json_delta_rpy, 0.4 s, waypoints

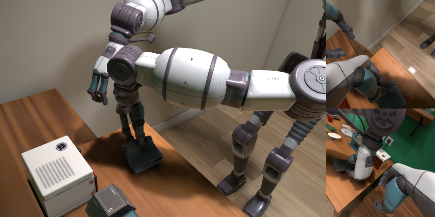R 750 -305 872, 2 2 -100, 94 33 2, 45, tips 21 25 153, 30 91 155, 6 91 154. L 754 -134 805, 9 58 -81, 13 80 58, 5, tips 21 -37 154, 30 -62 155, 6 -63 154. Camera 1100 325 1377, -55 -57 -61, -77 63 9

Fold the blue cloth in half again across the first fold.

{"right": {"position": {"x": 0.1, "y": 0.2, "z": 0.0}, "thumb": {"thumb_x": 0.2, "thumb_y": -0.3, "thumb_z": 0.0}, "index": {"index_x": 0.0, "index_y": -0.7, "index_z": -0.7}, "middle": {"middle_x": 0.0, "middle_y": 0.1, "middle_z": 0.0}}, "left": {"position": {"x": -0.1, "y": -3.0, "z": -5.4}, "rotation": {"roll": -1.8, "pitch": 0.1, "yaw": 0.1}, "grip": 0.19, "thumb": {"thumb_x": 0.8, "thumb_y": 2.1, "thumb_z": -1.2}, "index": {"index_x": -0.3, "index_y": -19.7, "index_z": 0.0}, "middle": {"middle_x": -0.1, "middle_y": -17.8, "middle_z": 0.2}}}
